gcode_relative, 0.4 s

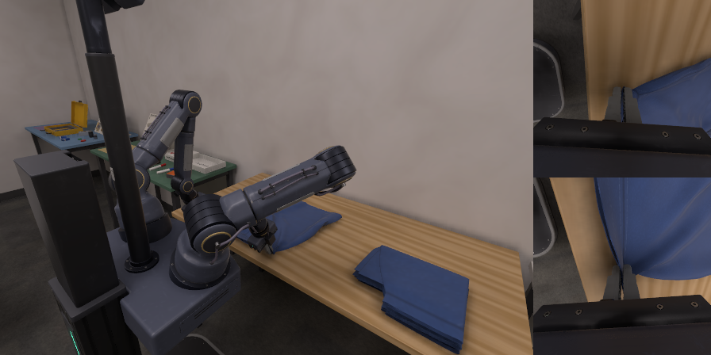R 372 -142 822, 41 0 -91, 91 0 41, 3. L 357 221 821, 41 0 -91, 91 0 41, 4. Base. Camera -277 -639 1458, 72 57 -38, 63 -78 2

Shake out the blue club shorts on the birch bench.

T1 G91 G1 X0.0 Y0.0 Z0.0 A0.0 B0.0 C0.0 S0.0
T2 G91 G1 X-5.4 Y2.1 Z0.1 A-0.3 B0.0 C0.0 S23.9
